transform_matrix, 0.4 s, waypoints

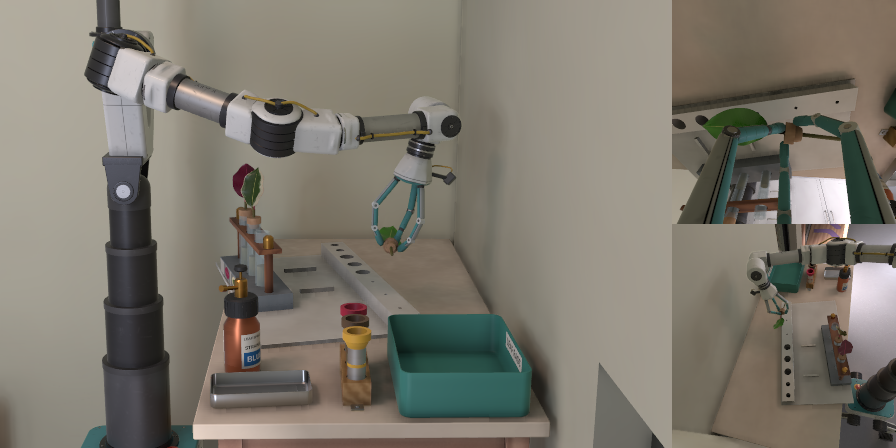R 618 -195 152, -25 0 -97, -42 -90 11, 23, tips 0 -4 199, 20 11 199, -23 14 199. Base. Camera 442 -2296 705, 2 97 -24, 100 -2 0
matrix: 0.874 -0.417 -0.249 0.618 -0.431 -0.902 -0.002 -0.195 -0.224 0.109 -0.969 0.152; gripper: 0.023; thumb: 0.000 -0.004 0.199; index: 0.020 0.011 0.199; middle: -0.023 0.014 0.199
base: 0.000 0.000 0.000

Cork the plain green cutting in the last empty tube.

matrix: 0.874 -0.100 -0.475 0.543 0.009 -0.975 0.223 -0.187 -0.485 -0.199 -0.852 0.197; gripper: 0.009; thumb: 0.000 0.001 0.197; index: 0.014 0.008 0.197; middle: -0.014 0.009 0.197
